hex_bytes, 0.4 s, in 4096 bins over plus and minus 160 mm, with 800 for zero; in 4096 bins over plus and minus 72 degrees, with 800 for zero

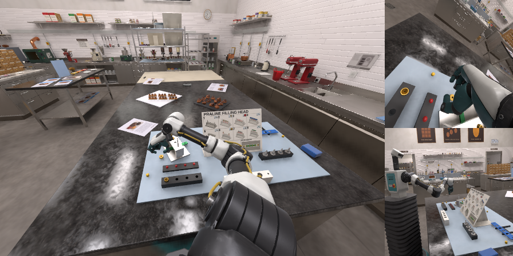R -177 515 502, 4 100 -4, -100 4 0, 21, tips 17 22 107, 17 71 108, 6 43 74, -10 40 66, -21 39 60. Base. Head -58 34. Camera 666, 0 57 82, 100 0 0

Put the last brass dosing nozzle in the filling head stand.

AB57D98E37CF816619C8C800800800800800800800800800800800800800800800800800800800800
